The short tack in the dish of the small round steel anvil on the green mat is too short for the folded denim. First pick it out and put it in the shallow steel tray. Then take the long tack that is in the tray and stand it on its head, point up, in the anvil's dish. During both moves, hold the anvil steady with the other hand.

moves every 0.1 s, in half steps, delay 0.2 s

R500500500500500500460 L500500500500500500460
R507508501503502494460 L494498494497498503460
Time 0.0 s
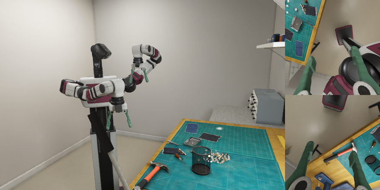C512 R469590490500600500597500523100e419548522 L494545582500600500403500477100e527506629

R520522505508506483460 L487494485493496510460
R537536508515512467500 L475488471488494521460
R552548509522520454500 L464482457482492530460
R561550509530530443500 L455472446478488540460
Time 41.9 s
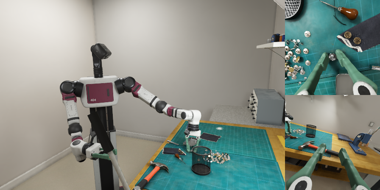C512 R462615469591500459459500409038e390612547 L572645524490597479409500541021e532588578

L500500500500500500515
hold
hold
hold
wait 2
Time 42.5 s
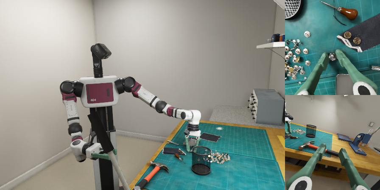C512 R462615469591500459459500409038e390612547 L572645524490597479409500541021e532588578

hold
hold
hold
hold
L500484500
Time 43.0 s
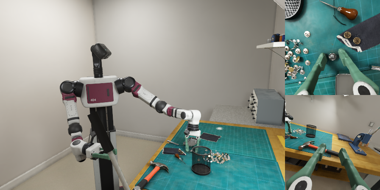C512 R462615469591500459459500409038e390612547 L572645524491597479409500541035e532588578

L500462500
L500444500
L500432500
L499440501
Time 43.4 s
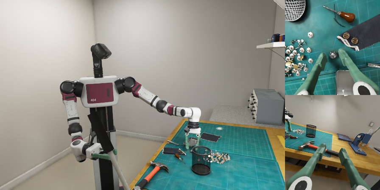C512 R462615469591500459459500409038e390612547 L572639524491597479409500541036e533587580

L499456501
L500478500
hold
L500500500
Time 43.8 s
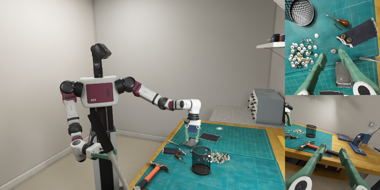C512 R462615469591500459459500409038e390612547 L572627524491597479409500541036e536583582

hold
hold
hold
hold
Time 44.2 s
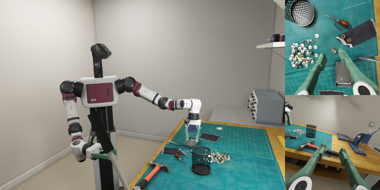C512 R462615469591500459459500409038e390612547 L572627524490597479409500541036e537582582

hold
hold
hold
hold
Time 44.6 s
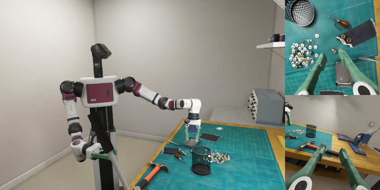C512 R462615469591500459459500409038e390612547 L572627524490597479409500541036e537582582

done
